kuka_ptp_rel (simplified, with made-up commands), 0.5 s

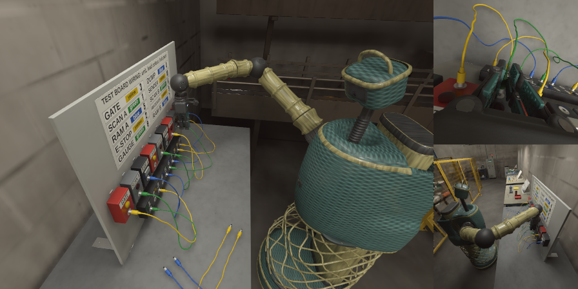R joints 129 37 58 87 -58 -89 42, 794 -224 247, -5 0 -100, 2 100 0, 12. Torso joints 485. Base. Camera 539 746 831, 6 -81 -58, -100 -10 2

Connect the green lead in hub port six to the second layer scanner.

PTP_REL {A1 -0.69, A2 -1.13, A3 -0.24, A4 -2.36, A5 0.25, A6 -0.08, A7 -1.28}
GRIP(0.4)
